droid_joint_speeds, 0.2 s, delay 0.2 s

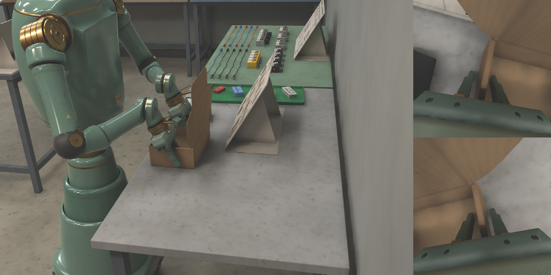R joints 22 29 -58 113 37 -100 94, 394 -122 30, 46 1 -89, -3 -100 -3, 36. L joints 20 27 -57 114 35 -99 90, 388 106 30, 46 -4 -89, -3 -100 3, 36. Torso joints 394. Base. Camera 793 -1443 805, -20 87 -45, 98 20 -4

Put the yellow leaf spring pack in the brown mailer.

[0.08, -0.17, 0.34, 0.49, 0.79, -1.13, 0.40, 0.67, 0.03, 0.19, 0.39, 0.57, 0.81, -0.78, 0.07, 0.64, 0.003, 0.000, 0.000, 0.00]
